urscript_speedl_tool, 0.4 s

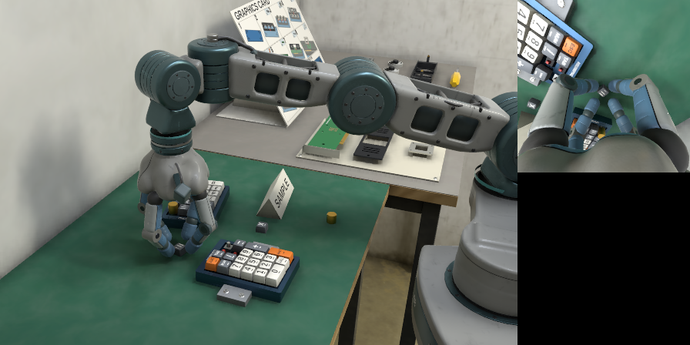R -122 503 743, 0 100 0, -87 0 50, 31, tips 0 -25 157, 25 0 157, 0 25 157, -24 0 157. Base. Camera 530, 1 46 89, 100 -1 0

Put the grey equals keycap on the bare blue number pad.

speedl(in_tool([-0.002, 0.000, 0.015, 0.00, 0.00, -0.01]), a=5)
rq_move(226)
set_thumb([0.000, 0.013, 0.002])
set_index([-0.006, 0.000, 0.004])
set_middle([0.000, -0.007, 0.004])
set_ring([0.006, 0.000, 0.004])
set_base([0.000, 0.000, 0.000])
